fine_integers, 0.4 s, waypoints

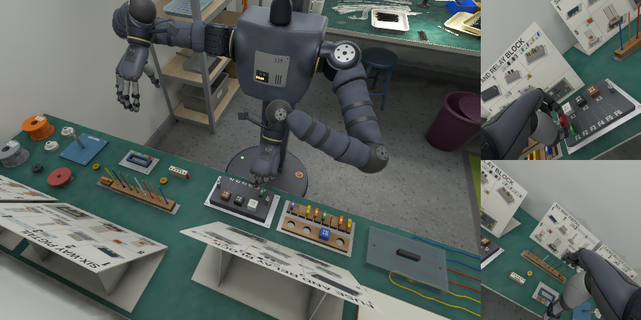R 439 -289 325, 0 0 -100, 100 0 0, 96, tips 15 -12 123, 21 106 124, 4 106 125, -13 107 122, -28 104 102. L 474 84 126, 0 1 -100, -100 1 0, 12, tips 15 -29 124, 16 -67 125, 6 -45 63, -10 -43 56, -22 -42 51. Base. Camera 905 204 796, -57 -24 -79, -37 93 -2
43943,-28936,32529,22214,22201,19,9600,1496,-1205,12306,2111,10565,12424,395,10632,12532,-1254,10668,12163,-2815,10435,10223,47378,8392,12578,-22014,22342,64,1212,1478,-2889,12416,1557,-6731,12495,619,-4470,6281,-1003,-4306,5561,-2183,-4173,5069,0,0,0

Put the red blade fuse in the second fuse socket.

43946,-28867,32578,22223,22213,-11,9600,1492,-1200,12307,2113,10562,12425,393,10631,12533,-1256,10666,12164,-2816,10434,10224,47359,7383,8021,-22161,22298,-29,0,1648,-4566,11924,1760,-5158,12028,617,-4472,6273,-1016,-4334,5541,-2111,-4091,5128,56,3,4
